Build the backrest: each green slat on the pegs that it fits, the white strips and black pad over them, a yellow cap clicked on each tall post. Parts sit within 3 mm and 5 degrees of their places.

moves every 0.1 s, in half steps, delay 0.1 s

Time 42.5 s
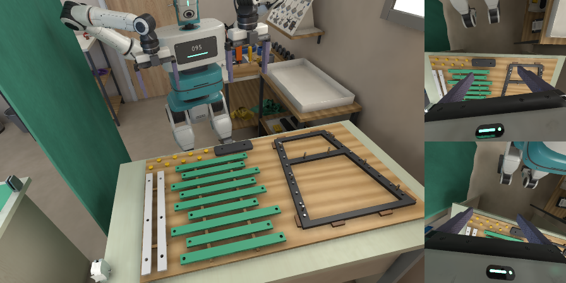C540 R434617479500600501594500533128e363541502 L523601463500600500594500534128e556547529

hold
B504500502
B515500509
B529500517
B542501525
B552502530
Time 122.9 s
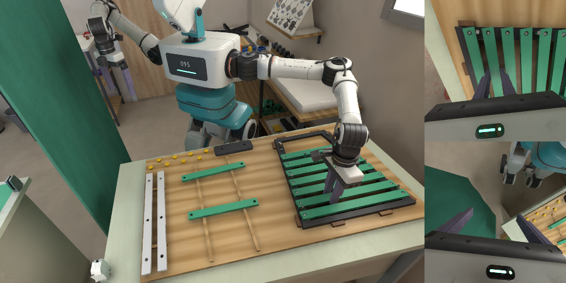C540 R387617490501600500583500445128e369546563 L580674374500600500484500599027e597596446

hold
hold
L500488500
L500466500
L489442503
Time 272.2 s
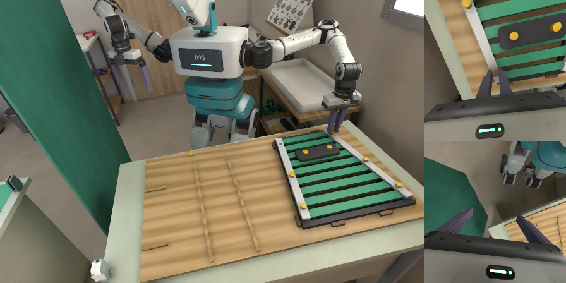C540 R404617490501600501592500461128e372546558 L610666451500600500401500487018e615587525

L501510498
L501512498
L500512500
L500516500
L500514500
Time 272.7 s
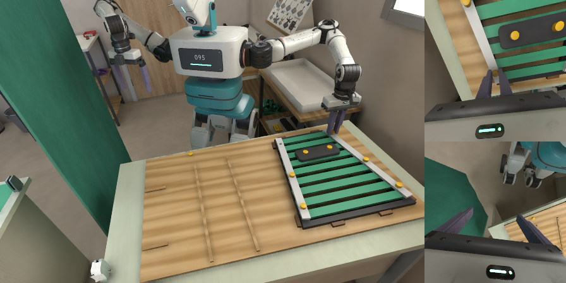C540 R403617490501600500592500461128e372546558 L610669451500600500401500487018e616587525

L501516498e502510501
L500520500
L501502498
hold
hold
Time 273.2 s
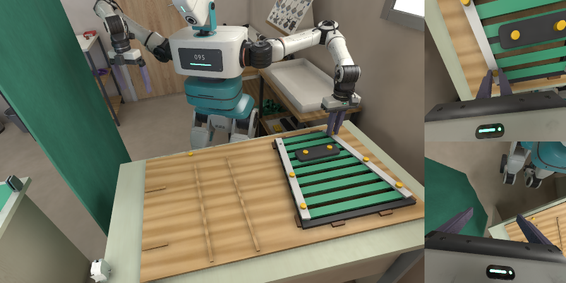C540 R403617490501600500592500461128e372546558 L610669451500600500401500487018e616588525

hold
hold
hold
L500500500
hold
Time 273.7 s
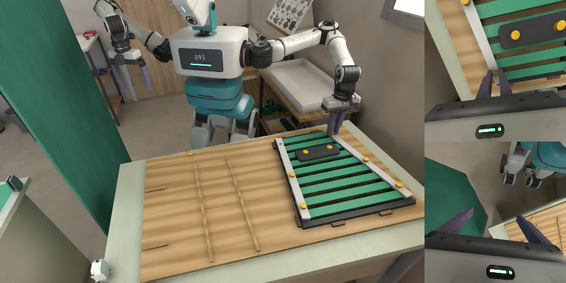C540 R403617490501600501592500461128e372546558 L611669451500600500401500487018e616588525

hold
hold
L500500500500500500510
L500500500500500500509
hold
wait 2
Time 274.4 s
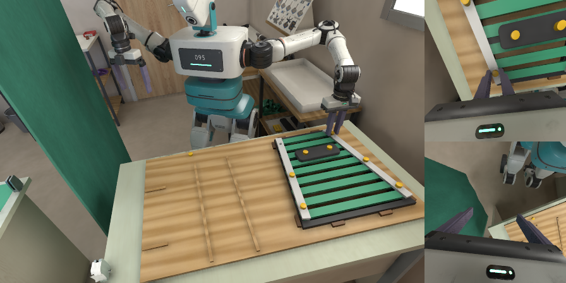C540 R404617490501600501592500461128e372546558 L611669451500600500401500487027e616587525

L498486499
L496464498
L473454487
L441456475
L419472465e513504448
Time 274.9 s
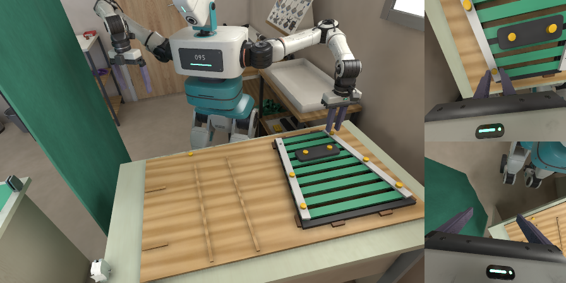C540 R404617490500600501592500461128e372546558 L608662450500600500401500487027e616586524

L407490461e515510435
L403500461e513510423
L402500463e509510416
L401500464e504514409
L400500466
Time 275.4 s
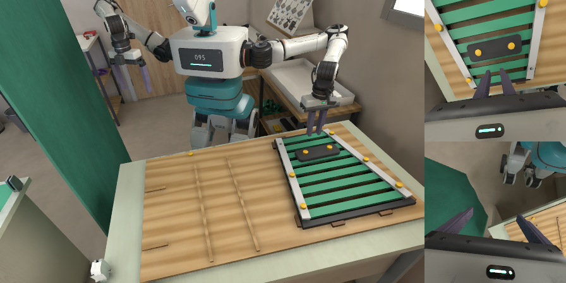C540 R404617490500600501592500461128e372546558 L583659440501600500401501487027e619588506

L399500468
L399500472
L399500477
L396500482
L397500489
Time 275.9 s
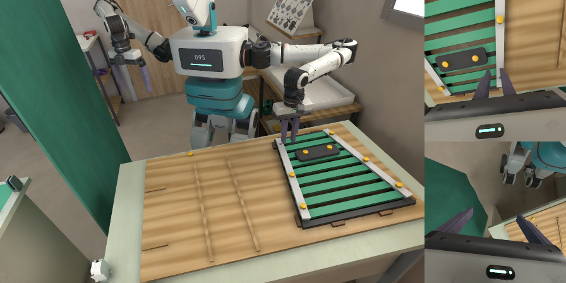C540 R404617490500600501592500461128e372546558 L556659432501600500401501487027e615593477

L394500497
L396500507
L397500514e429520413
L396500519e421516419
L397500521e414512424
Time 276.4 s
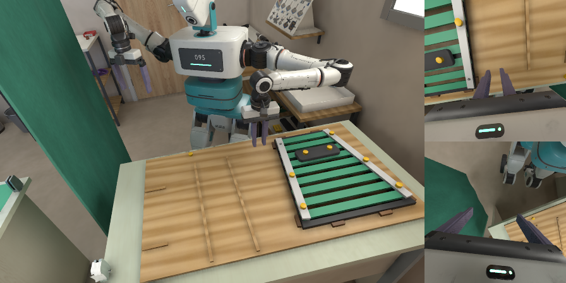C540 R404617490500600501592500461128e372545558 L527659432501600500401501487027e599601450

L396500523
L396498523
L397500521
L396500519
L396500516
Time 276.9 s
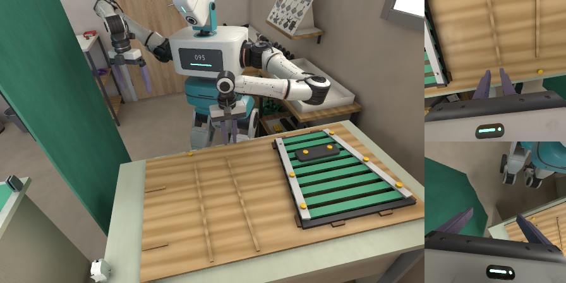C540 R404617490500600501592500461128e372546558 L499659438501600500401501487027e572604431

L396500516
L396500516
L397500514
L406504513
L421510512
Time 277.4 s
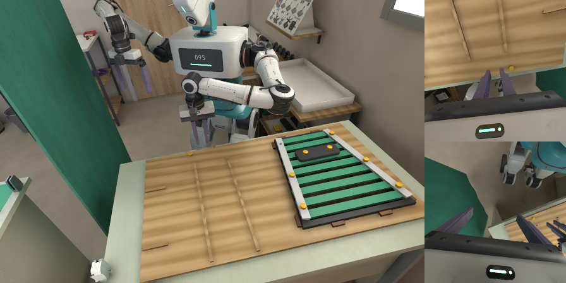C540 R404617490500600501592500461128e372546558 L470659442501600500401501487027e541605425

L446520507
L471530503
L490534501
L497534501
L500524500
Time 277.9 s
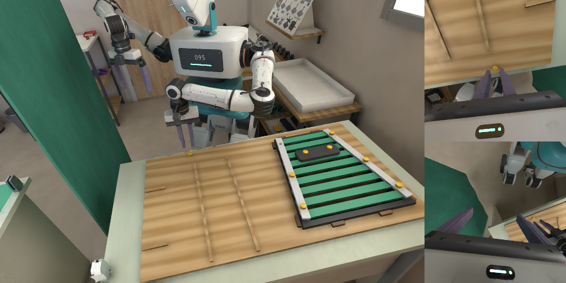C540 R404617490500600501592500461128e372546558 L457665444501600500401501487027e529608427

hold
hold
hold
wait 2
L502500501
hold
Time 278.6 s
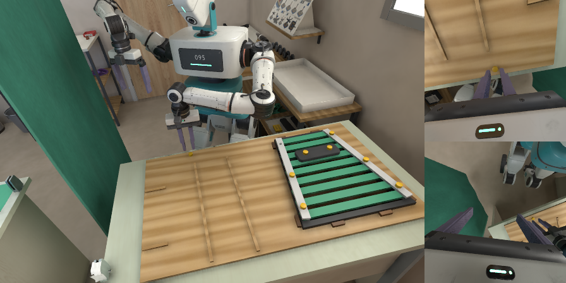C540 R404617490501600501592500461128e372546558 L457668444500600500401500487027e530609427

hold
L502514501
L501528503
L501532503
L500530500
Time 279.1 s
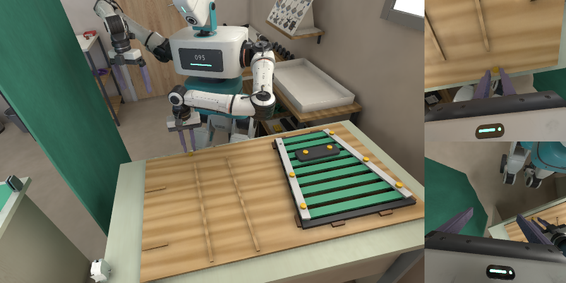C540 R404617490501600501592500461128e372546558 L458672444500600500401500487027e530611427

L500528500
L500522500
L500512500
hold
hold
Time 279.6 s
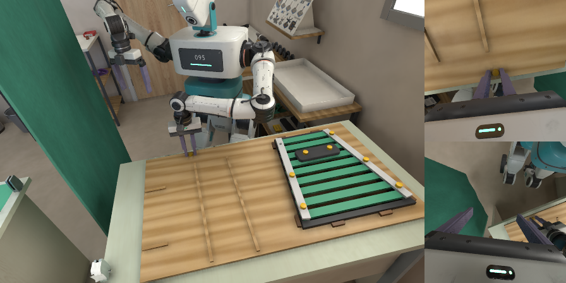C540 R404617490501600501592500461128e372546558 L458677444500600500401500487027e531614428

L500500500500500500473
hold
hold
hold
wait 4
L500476500
